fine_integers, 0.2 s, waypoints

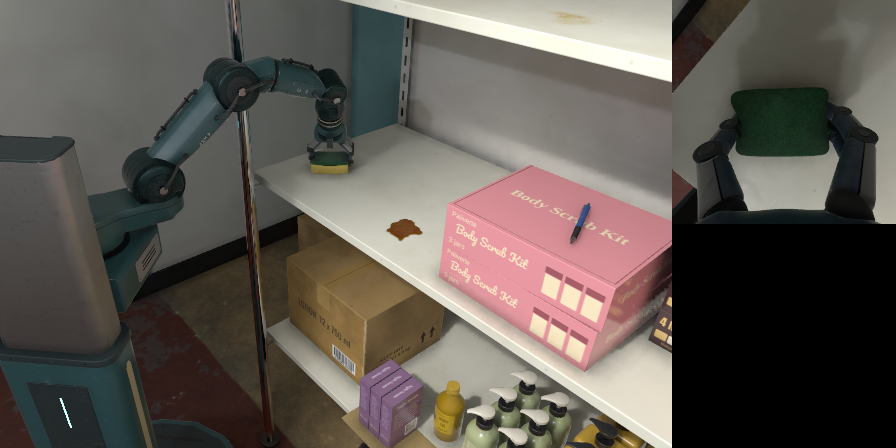R 479 -426 550, 37 2 -93, 6 -100 0, 74, tips 0 -46 123, 10 42 124, -10 42 124. Camera -814 -567 1174, 84 8 -53, 10 -99 0
47918,-42606,54995,-30725,-986,-5943,7394,0,-4597,12322,967,4224,12374,-967,4250,12369

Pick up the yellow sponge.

47817,-42637,55392,-30738,-849,-5929,5523,0,-3597,12322,967,3324,12374,-967,3350,12369
